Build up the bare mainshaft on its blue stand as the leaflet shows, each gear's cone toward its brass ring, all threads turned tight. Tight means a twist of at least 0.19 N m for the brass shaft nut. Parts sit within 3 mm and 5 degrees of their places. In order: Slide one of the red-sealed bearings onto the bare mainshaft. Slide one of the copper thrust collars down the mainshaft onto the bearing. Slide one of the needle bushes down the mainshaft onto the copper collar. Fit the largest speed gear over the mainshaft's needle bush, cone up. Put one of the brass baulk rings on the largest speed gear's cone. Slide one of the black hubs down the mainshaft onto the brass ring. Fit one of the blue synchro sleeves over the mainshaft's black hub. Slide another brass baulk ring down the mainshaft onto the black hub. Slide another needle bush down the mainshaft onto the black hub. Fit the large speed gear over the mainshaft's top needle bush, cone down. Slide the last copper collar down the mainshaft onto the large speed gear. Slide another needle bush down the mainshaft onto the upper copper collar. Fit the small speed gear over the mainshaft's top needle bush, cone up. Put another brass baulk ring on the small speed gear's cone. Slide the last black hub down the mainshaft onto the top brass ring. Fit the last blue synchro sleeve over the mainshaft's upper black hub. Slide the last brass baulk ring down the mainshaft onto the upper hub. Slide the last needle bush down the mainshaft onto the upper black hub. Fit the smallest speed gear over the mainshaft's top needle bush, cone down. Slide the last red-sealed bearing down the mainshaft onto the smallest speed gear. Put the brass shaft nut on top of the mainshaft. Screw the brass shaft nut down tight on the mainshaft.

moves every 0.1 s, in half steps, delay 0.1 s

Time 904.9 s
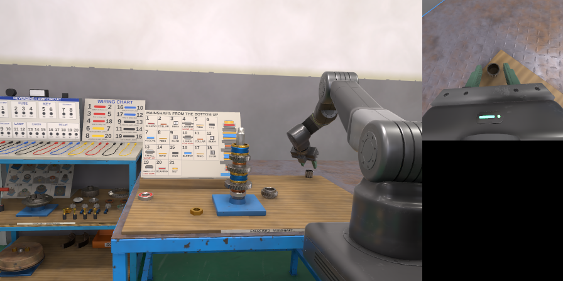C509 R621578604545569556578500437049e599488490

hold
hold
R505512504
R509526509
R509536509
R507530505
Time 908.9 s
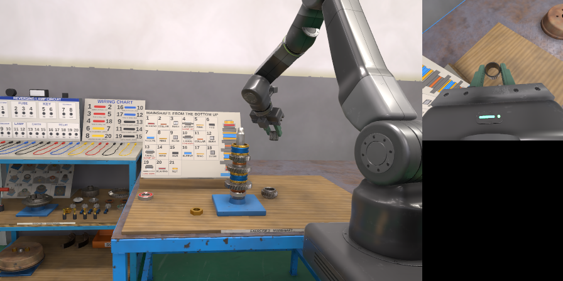C509 R562532540545569556578500437035e569430445

R434452424
R432454425
R431458424
R430460422
R431462424
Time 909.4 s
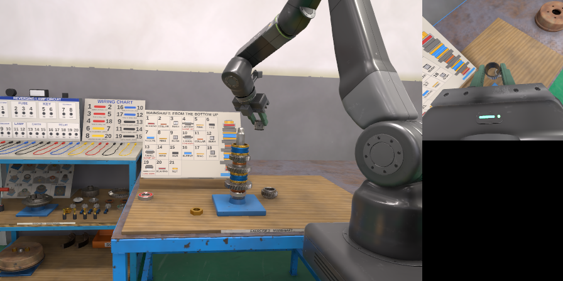C509 R544520520545569556578500437035e565423429

R436470428
R441480434
R453492446
R464500458
R480502476
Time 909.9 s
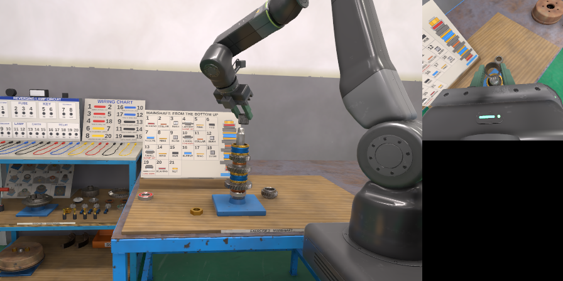C509 R528515502545569556578500437035e560420419

R495500491
hold
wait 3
R504498498
R505498497
hold
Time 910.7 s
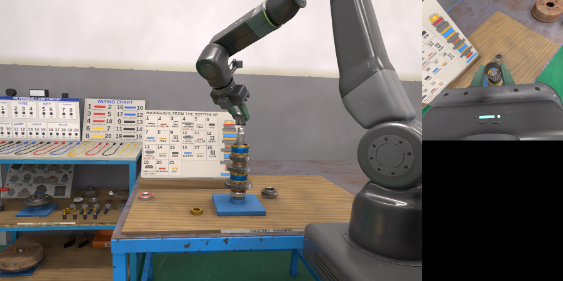C509 R527516501545570556578500437035e560421419

hold
hold
R502514499
R502528499
R502536499
R502538499
